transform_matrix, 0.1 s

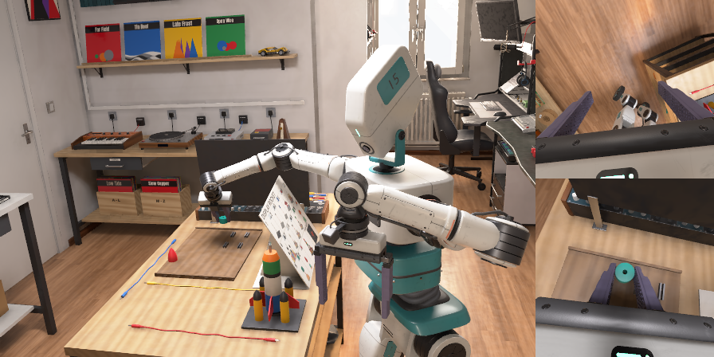R 434 -705 79, -25 -52 -82, -90 43 0, 35. L 365 393 283, 0 0 -100, 70 -71 0, 128. Base. Camera 780 1282 890, -25 -92 -31, -96 29 -7
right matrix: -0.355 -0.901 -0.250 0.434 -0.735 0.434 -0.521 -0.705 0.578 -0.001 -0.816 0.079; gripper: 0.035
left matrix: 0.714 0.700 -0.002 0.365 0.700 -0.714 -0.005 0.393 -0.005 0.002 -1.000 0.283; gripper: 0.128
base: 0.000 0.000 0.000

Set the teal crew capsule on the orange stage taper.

right matrix: -0.295 -0.932 -0.211 0.440 -0.763 0.362 -0.536 -0.667 0.576 0.003 -0.818 0.108; gripper: 0.000
